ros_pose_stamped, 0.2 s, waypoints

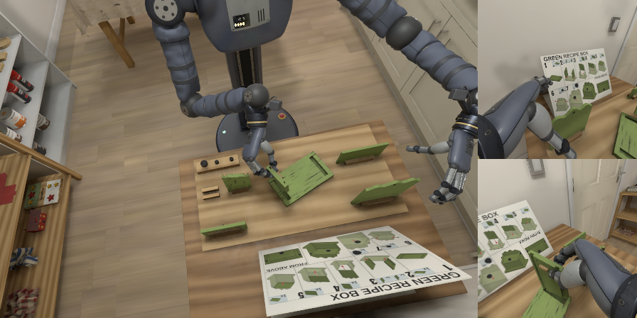R 543 -61 974, 63 36 -69, 52 -85 3, 5, tips 18 35 124, 22 57 125, 8 53 125, -13 49 121, -27 52 110. L 669 299 1008, 1 -65 -76, -95 22 -21, 96, tips 15 31 112, 21 -124 112, 4 -124 114, -13 -125 110, -30 -120 89. Camera 816 -138 1685, -43 -1 -90, 24 96 -12
right_pose: {position: {x: 0.5434, y: -0.0611, z: 0.9738}, orientation: {x: -0.883, y: -0.253, z: -0.385, w: 0.095}}
right_gripper: {position: 0.0052}
right_thumb: {thumb_x: 0.0176, thumb_y: 0.0347, thumb_z: 0.1239}
right_index: {index_x: 0.0218, index_y: 0.0565, index_z: 0.1255}
right_middle: {middle_x: 0.0084, middle_y: 0.0535, middle_z: 0.1251}
right_ring: {ring_x: -0.0130, ring_y: 0.0491, ring_z: 0.1214}
right_little: {little_x: -0.0273, little_y: 0.0518, little_z: 0.1095}
left_pose: {position: {x: 0.6694, y: 0.2986, z: 1.0085}, orientation: {x: 0.554, y: -0.757, z: 0.285, w: 0.199}}
left_gripper: {position: 0.0960}
left_thumb: {thumb_x: 0.0149, thumb_y: 0.0307, thumb_z: 0.1123}
left_index: {index_x: 0.0211, index_y: -0.1240, index_z: 0.1119}
left_middle: {middle_x: 0.0041, middle_y: -0.1242, middle_z: 0.1137}
left_ring: {ring_x: -0.0127, ring_y: -0.1249, ring_z: 0.1095}
left_little: {little_x: -0.0295, little_y: -0.1201, little_z: 0.0892}

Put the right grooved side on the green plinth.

right_pose: {position: {x: 0.5506, y: -0.0525, z: 0.9601}, orientation: {x: -0.885, y: -0.216, z: -0.406, w: 0.074}}
right_gripper: {position: 0.0000}
right_thumb: {thumb_x: 0.0183, thumb_y: 0.0753, thumb_z: 0.1017}
right_index: {index_x: 0.0188, index_y: 0.0298, index_z: 0.1116}
right_middle: {middle_x: 0.0044, middle_y: 0.0415, middle_z: 0.1191}
right_ring: {ring_x: -0.0121, ring_y: 0.0452, ring_z: 0.1195}
right_little: {little_x: -0.0272, little_y: 0.0518, little_z: 0.1095}
left_pose: {position: {x: 0.6690, y: 0.2987, z: 1.0088}, orientation: {x: 0.554, y: -0.757, z: 0.285, w: 0.199}}
left_thumb: {thumb_x: 0.0149, thumb_y: 0.0309, thumb_z: 0.1122}
left_middle: {middle_x: 0.0041, middle_y: -0.1240, middle_z: 0.1134}
left_ring: {ring_x: -0.0127, ring_y: -0.1248, ring_z: 0.1101}
left_little: {little_x: -0.0297, little_y: -0.1205, little_z: 0.0894}
